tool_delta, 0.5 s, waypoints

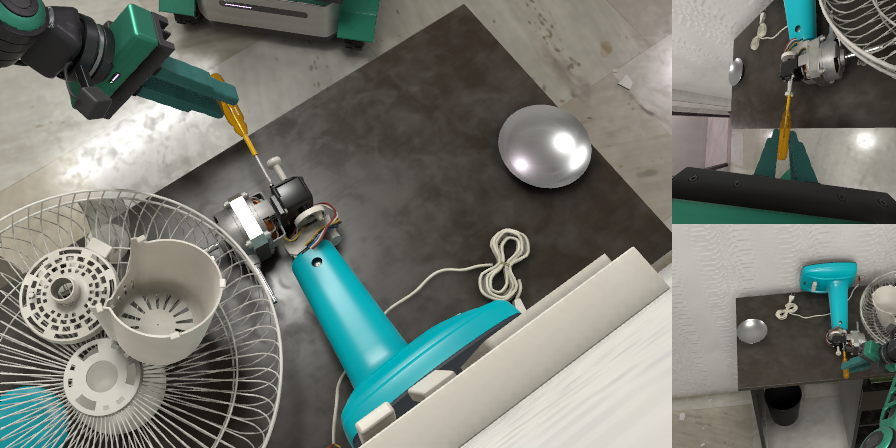R -145 810 460, 66 75 11, -70 65 -29, 17. Camera 901, 0 94 35, 100 0 0

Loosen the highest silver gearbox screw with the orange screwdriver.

R498509503577500527483
